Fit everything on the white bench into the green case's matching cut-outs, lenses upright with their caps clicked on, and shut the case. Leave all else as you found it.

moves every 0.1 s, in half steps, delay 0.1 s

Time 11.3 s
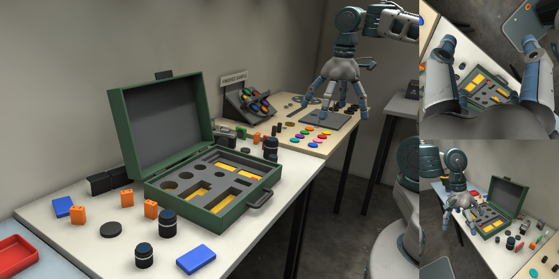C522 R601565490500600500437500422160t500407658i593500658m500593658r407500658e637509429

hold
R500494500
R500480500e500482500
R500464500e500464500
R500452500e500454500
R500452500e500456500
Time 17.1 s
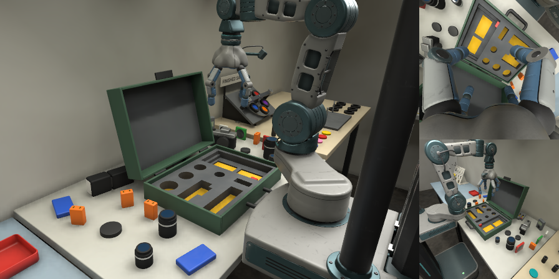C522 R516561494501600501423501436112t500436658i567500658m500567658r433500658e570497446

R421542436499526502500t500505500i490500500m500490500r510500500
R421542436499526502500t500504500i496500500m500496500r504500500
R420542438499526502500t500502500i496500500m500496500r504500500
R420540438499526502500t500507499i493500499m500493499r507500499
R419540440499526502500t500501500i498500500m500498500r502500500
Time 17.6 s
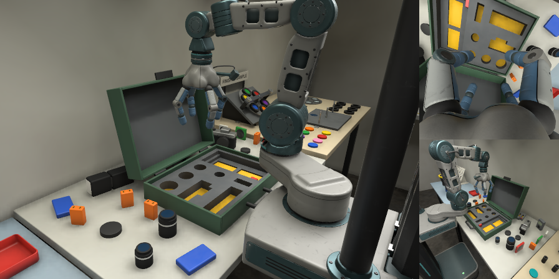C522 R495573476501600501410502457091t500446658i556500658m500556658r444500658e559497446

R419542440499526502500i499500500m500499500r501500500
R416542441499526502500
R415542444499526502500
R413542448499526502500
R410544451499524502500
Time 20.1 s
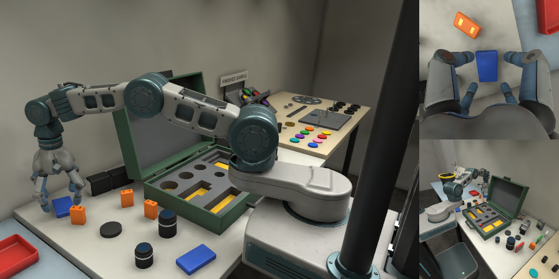C522 R397626450501600500404501527087t500447658i553500658m500553658r447500658e466545437

hold
hold
R503510503500496500500
R506522507500490500500
R504530506
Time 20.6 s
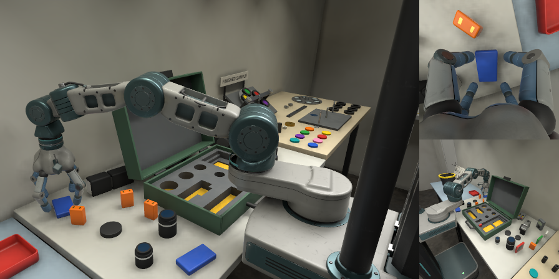C522 R397627450500600500403500526087t500447658i553500658m500553658r447500658e466545437

R501530503
R500518500
hold
hold
Rt500505500i495500500m500495500r505500500
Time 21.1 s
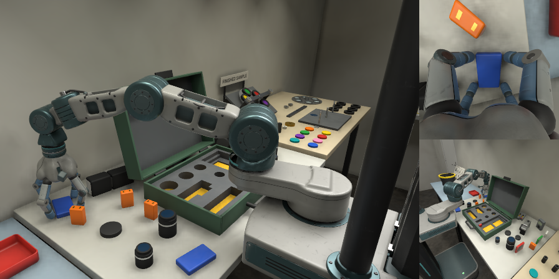C522 R398633451500600500403500523087t500447658i553500658m500553658r447500658e466547438

hold
Rt500505500i495500500m500495500r505500500
Rt500506500i495500500m500495500r505500500
Rt500501500i499500500m500499500r501500500
Rt500505498i492500498m500492498r508500498
Rt500509497i485500496m500485496r515500496
Rt500513496i479500494m500479494r521500494
R500498500t500512497i480500495m500480495r519500495
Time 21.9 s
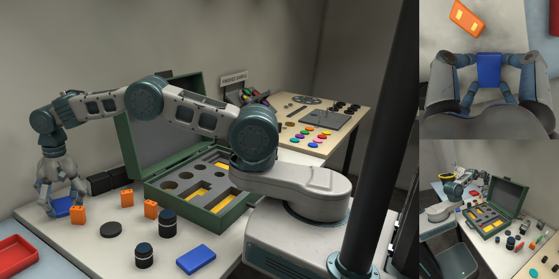C522 R398633451500600500403500523074t500454657i547500657m500547657r454500657e466547438

R500486500
R502472501t500511498
R514456504
R528446505
R552446505500498500500
R575452501
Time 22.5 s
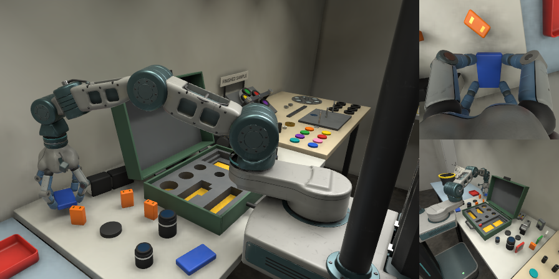C522 R402623451499600500403499523074t500454657i547500657m500547657r454500657e472534439

R593460491500498500500
R602466480501498498500
R604474470
R604478470499498497500
R605482482499496497500
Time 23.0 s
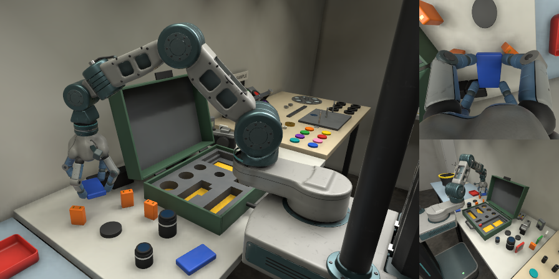C522 R424614448499600501402499521074t500454657i547500657m500547657r454500657e488514439

R607484498499494497500
R605490518499494497500
R601494534500492496500
R596498549500492496500
R590500560499492497500
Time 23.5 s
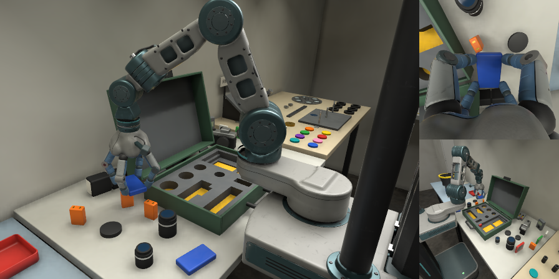C522 R452611450499600501401499516074t500454657i547500657m500547657r454500657e510502441

R586502569499492497500
R582502574499492497500
R577504576499490497500e550496541
R573504579499490497500e546498541
R573506583501492498500e541500537
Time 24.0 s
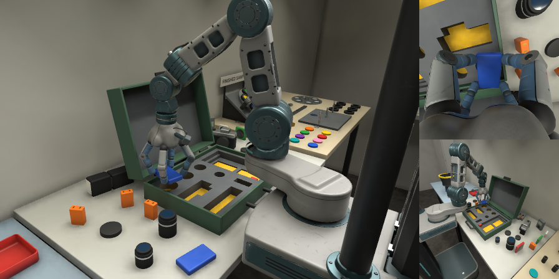C522 R475612468501600500400500508074t500454657i547500657m500547657r454500657e526499450

R572506581501492498500e540500534
R573508579501490498500
R572508581501490498500
R572508581500492500500
R572510581500492500500
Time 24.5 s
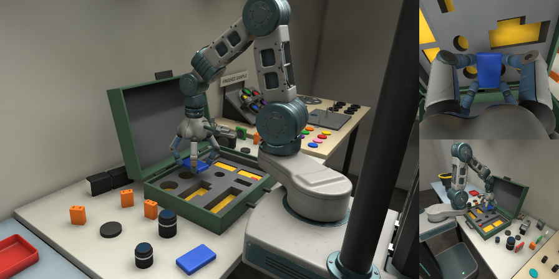C522 R495614490502600500400502499074t500454657i547500657m500547657r454500657e537499460

R572512581500490500500
R571516578500490500500
R565520573501490503500
R558524564501490503500
R541528546
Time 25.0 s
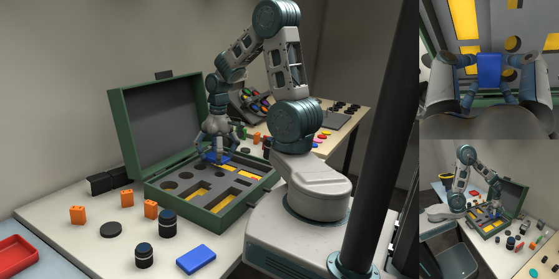C522 R514618511501600500401501489074t500454657i547500657m500547657r454500657e545501472

R527534529500496500500
R513534514
R504526506
R500514500
hold
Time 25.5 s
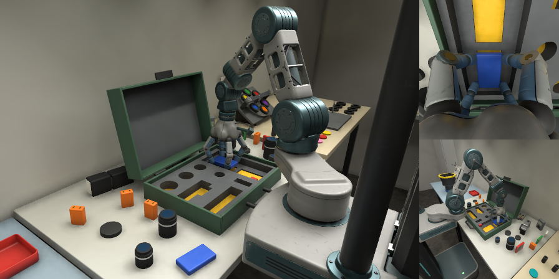C522 R520627518500600499401500485074t500454657i547500657m500547657r454500657e545506481

R499500497502500501500
hold
hold
hold
R501500503
R501502503499500497500
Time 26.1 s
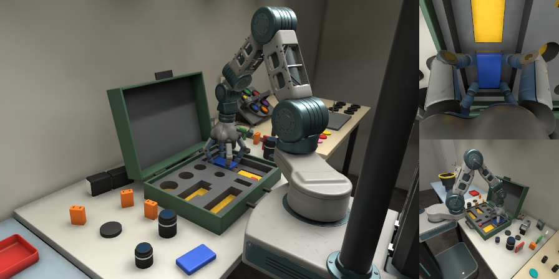C522 R520627518500600500401500485074t500454657i547500657m500547657r454500657e545505480

R499506502
R498508499
R500508500
R500508500
R500508500
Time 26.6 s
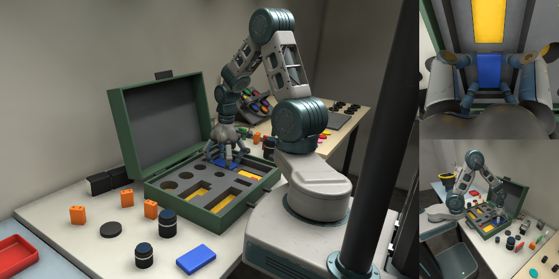C522 R520629518501600500401501485074t500454657i547500657m500547657r454500657e544506482

R500500500
hold
hold
hold
hold
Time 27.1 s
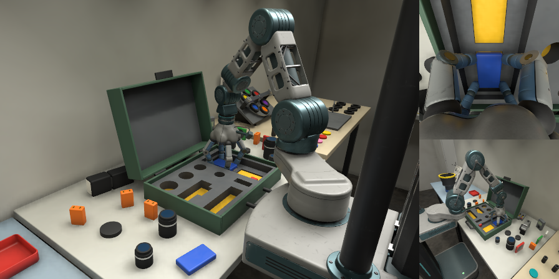C522 R520629518501600500401501485075t500453657i547500657m500547657r453500657e544506482

hold
Rt500509498i484500496m501484496r516500496
Rt500504500i493500499m500493499r507500499
Rt500499500i501500500m500501500r499500500
Rt500497500i503500500m500503500r497500500
Rt500496500i504500500m500504500r496500500
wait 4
R500486500m500501500
R500470500
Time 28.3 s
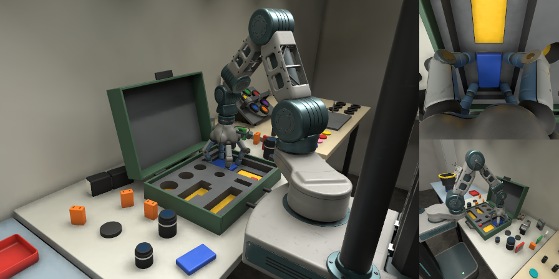C522 R520629518501600500401501485082t500449657i551500657m500550657r449500657e544506482

R501474498
Rr499500500
Rt500499500
Ri501500500
R500498500t500498500i502500500m500502500r498500500
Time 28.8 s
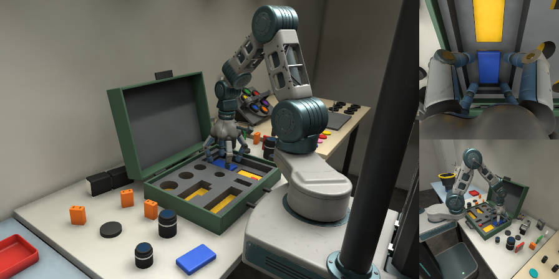C522 R520625518501600500401501485083t500449657i551500657m500551657r449500657e545505479

R497486492
R494470478
R490456457500502500500
R484448439
R477454421
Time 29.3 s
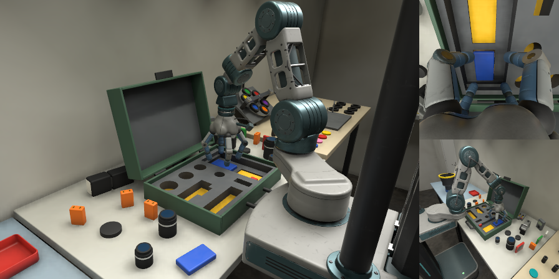C522 R519619513501600500401501486086t500447657i553500657m500553657r447500657e547501473

R468468406
R464480400
R463488398e514492452
R461492397e518496468
R463496398e514498482
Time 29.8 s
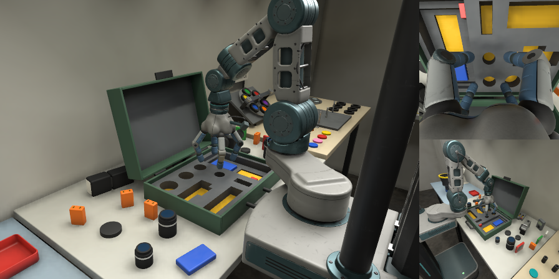C522 R511611489501600500401501486087t500447657i553500657m500553657r447500657e552497456

R461498397e506500492
R461500397e498500495
R462502395e488502497
R465504394497500501500e478502495
R466506395497502501500e472504490
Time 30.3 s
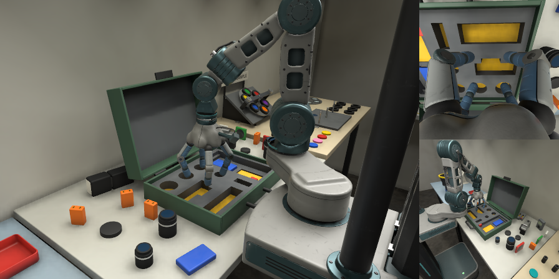C522 R500610458501600500401501487087t500447657i553500657m500553657r447500657e551497452

R469508394497504501500e467506486
R474510391497504501500
R481512392497506501500
R482518393497508501500
R489522393500510500500
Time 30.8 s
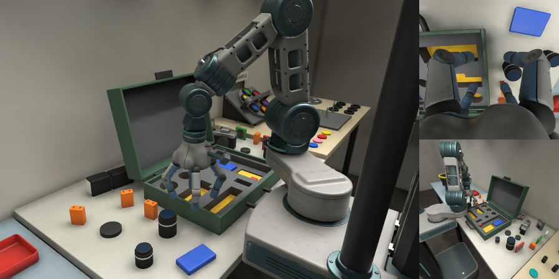C522 R494613432501600500400500491087t500447657i553500657m500553657r447500657e543498447

R498524393499512502500
R504528393499514502500
R506530405499514502500
R504532419500512500500
R503532447498508499500
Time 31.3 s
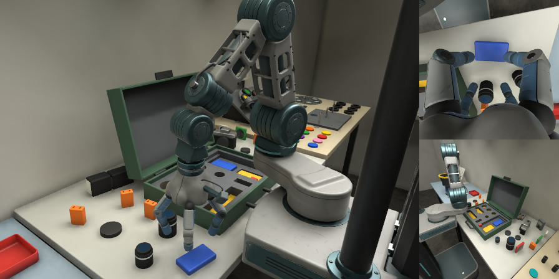C522 R493621402500600501400500503087t500447657i553500657m500553657r447500657e528501430

R501532472
R501522492
R500508500499500502500
hold
hold
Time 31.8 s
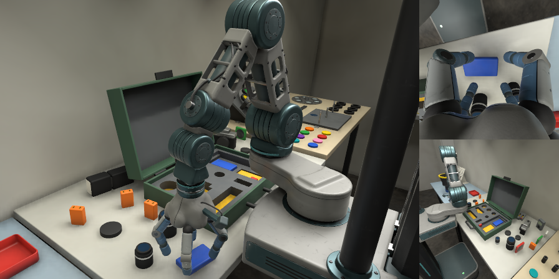C522 R493626396500600500400500506087t500447657i553500657m500553657r447500657e524503426

R506514507
R509526510
R507530509
R503526503
R502516501
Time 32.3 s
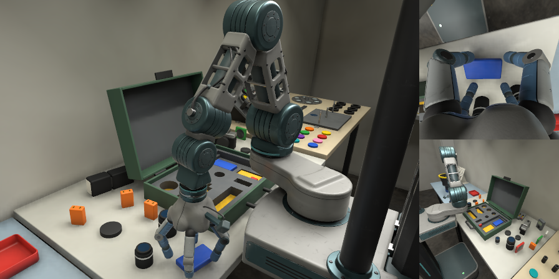C522 R495630398499600500400499506087t500447657i553500657m500553657r447500657e523504424

R500506500
hold
hold
Rt500505500i495500500m500495500r505500500
hold
hold
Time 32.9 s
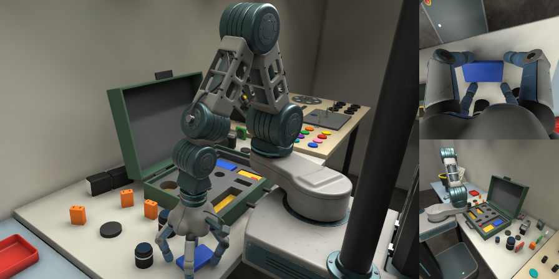C522 R495633398499600500400499506085t500448657i552500657m500552657r448500657e521505423

Rt500505500i495500500m500496500r505500500
Rt500499500i495500500m500496500r499500500
Rt500499500i501500500m500496500r499500500
Rt500504499i494500499m500494499r507500499
Rt500510498i486500497m500487497r515500497
R500498500t500514497i479500495m500481495r521500495
R500484500
R500470504501502498500
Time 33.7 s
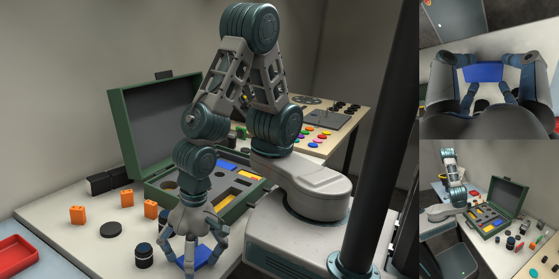C522 R495632398500600500400500506073t500454657i547500657m500545657r453500657e522504424

R499456517501504498500r518500496
R495446533500508500500
R493440553500514500500
R493436569500518500500
R492434581500522500500
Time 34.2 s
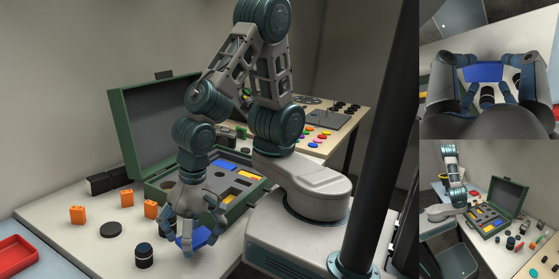C522 R494620405500600500401500512072t500454657i547500657m500545657r453500657e530500434

R495434589500524500500
R506444598501528498500
R518458601501532498500
R533476603503536499500
R546490602503538499500
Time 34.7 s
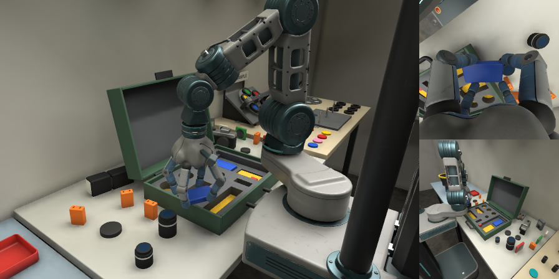C522 R494605430500600499407500536072t500454657i547500657m500545657r453500657e549496449

R556502598502540501500
R561510593502540501500
R566518591501540498500
R567522589501538498500e543504505
R567524587500538500500e538506507
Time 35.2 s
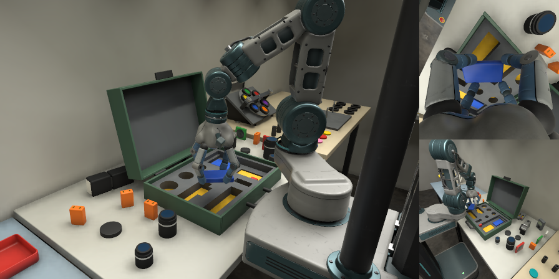C522 R509606456500600500426500567072t500454657i547500657m500545657r453500657e566496452

R569524588502538501500e531506509
R564526590502540501500e521506511
R561526591502540501500
R560526595502540501500t500511498i481501495m501482496r518501496
R554526594501538498500i481501495m501482496r518501496
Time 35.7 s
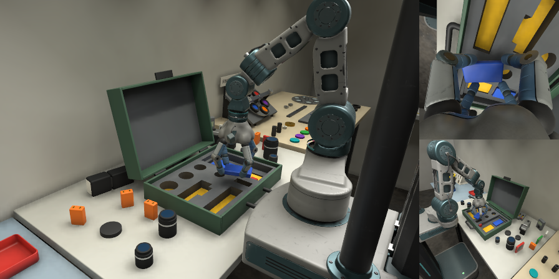C522 R527613480500600500454500589072t500454657i547500657m500545657r453500657e573498456

R545526589501534498500i481501495m501482496r518501496
R536528580502530501500i481501495m501483496r518501496
R524532560502522501500i481502495m501482495r518502496
R517538537503514499500i481502495m501482495r518502496
R507536518i481502495m501482495r518502496
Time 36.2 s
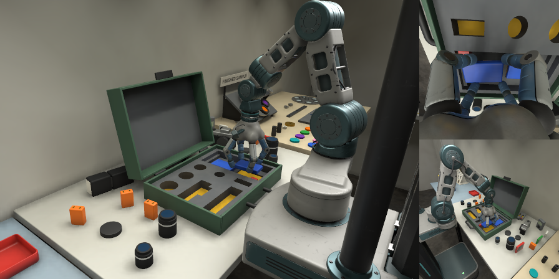C522 R538622503500600500483500599072t500454657i547500657m500545657r453500657e569503469

R502528505502502501500i481502495m502482496r518502496
R500514500i481502495m502482496r518502496
R499504497500500500500i481502495m502482495r518502495
Ri481502495m502482495r518502495
Ri481502495m502482495r518502496
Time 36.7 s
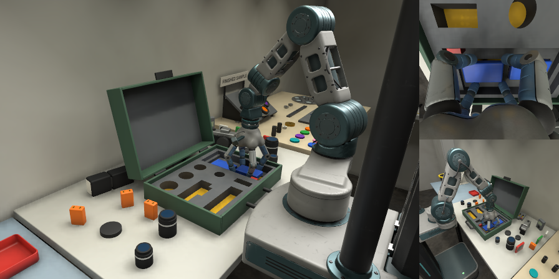C522 R539627504500600500485499599072t500454657i547500657m500545657r453500657e567504471

Ri481502495m502483495r518502496
R500500500i481502495m502483495r518502496
R499502502503502499500i481502495m502483495r518502495
R501506503i481502495m502483495r518502495
R500508500i481502495m502483495r518502495
R500508500i481502495m502483495r518502495
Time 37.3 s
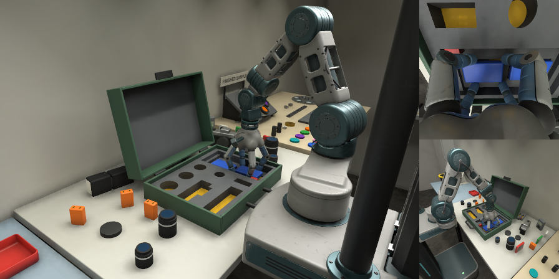C522 R539628504500600502486498599072t500454657i547500657m500545657r453500657e566504472

R500508500i481502495m502483496r518502496
R500510500i481502495m502483496r518502496
R500500500i481502495m502482495r518502496
Ri481502495m502482495r518502495
Ri481502495m502482495r518502495
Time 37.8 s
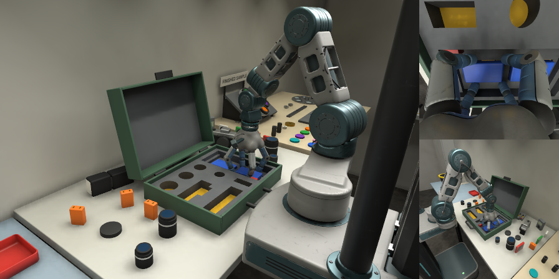C522 R539629505500600501486499599072t500454657i546500657m500545657r453500657e566505472

Ri481502495m502482495r518502495
Ri481502495m502482495r518502495
Ri481502495m502482495r518503495
Rt500508498i485502496m502486496r514502496
Rt500503500i494501499m501494499r505501499
Rt500499500i501500500m500501500r499500500
Rt500497500i503500500m500503500r497500500
Rt500496500i504500500m500504500r497500500
Ri503500500
hold
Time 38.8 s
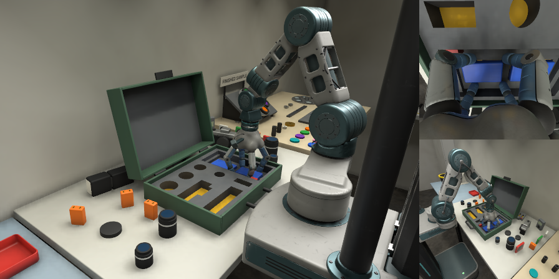C522 R539629505500600501486499599078t500451657i549500657m500548657r450500657e566505472

Rr499500500
R501498498
R501484498t500497500
R501470498
R500474500t500499500m500501500
Rm500502500
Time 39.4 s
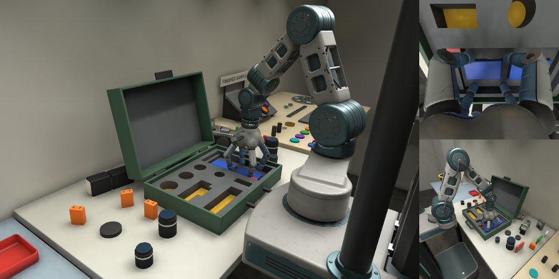C522 R539626504500600502486499599082t500449657i551500657m500550657r449500657e568503470

hold
hold
R507484505500498500500t500504500i496500500m500496500r504500500
R514468513498494499500t500511500i488500500m500488500r511500500
R529458523498490499500t500511500r511500500
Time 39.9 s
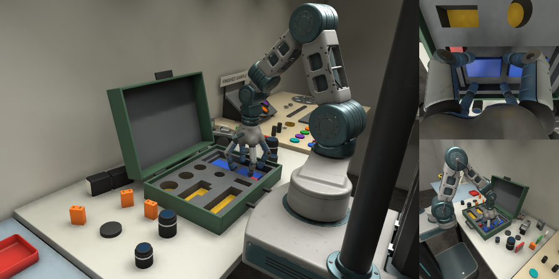C522 R539623505500600502485499599083t500449657i551500657m500551657r449500657e569502469

R544456534500484500500t500511500i488500500m500488500r512500500
R559468545500478500500t500511500i488500500m500489500r511500500
R571484554498474499500t500511500i489500500m500489500r511500500
R575498560498474499500t500501500i498500499m500498499r502500499
R575502560498474499500t500504499i492500498m500492498r508500498
